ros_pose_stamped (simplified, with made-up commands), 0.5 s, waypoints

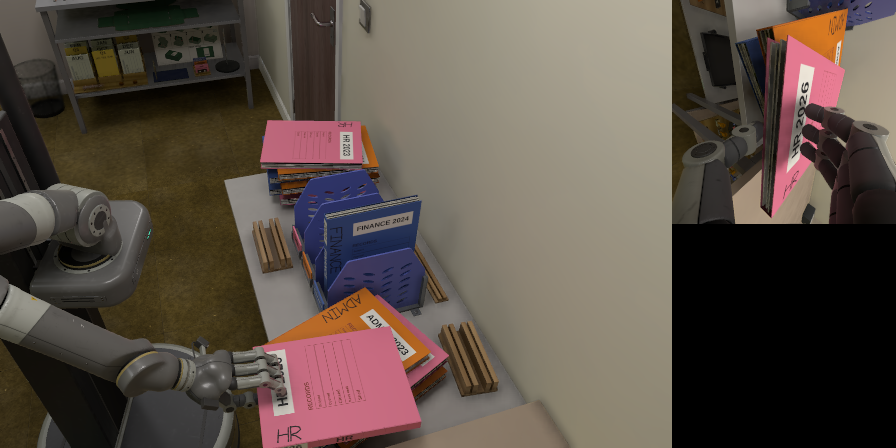R 464 -274 138, 79 18 -59, 57 13 81, 49, tips 0 -37 176, 30 35 178, 0 35 178, -30 36 178. Base. Camera 578 -915 1181, 3 74 -67, 100 -4 1
pose: {position: {x: 0.4641, y: -0.2739, z: 0.1379}, orientation: {x: 0.554, y: 0.698, z: 0.355, w: 0.283}}
gripper: {position: 0.0488}
thumb: {thumb_x: 0.0000, thumb_y: -0.0371, thumb_z: 0.1756}
index: {index_x: 0.0303, index_y: 0.0355, index_z: 0.1777}
middle: {middle_x: 0.0000, middle_y: 0.0350, middle_z: 0.1778}
ring: {ring_x: -0.0303, ring_y: 0.0356, ring_z: 0.1776}
base: {forward: 0.0000, left: 0.0000, turn_left: 0.000}

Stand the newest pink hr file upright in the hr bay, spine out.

pose: {position: {x: 0.4635, y: -0.2739, z: 0.1381}, orientation: {x: 0.553, y: 0.698, z: 0.355, w: 0.283}}
gripper: {position: 0.0206}
thumb: {thumb_x: 0.0000, thumb_y: -0.0358, thumb_z: 0.1760}
index: {index_x: 0.0303, index_y: 0.0180, index_z: 0.1778}
middle: {middle_x: 0.0000, middle_y: 0.0176, middle_z: 0.1779}
ring: {ring_x: -0.0303, ring_y: 0.0187, ring_z: 0.1777}
base: {forward: -0.0001, left: 0.0000, turn_left: 0.000}
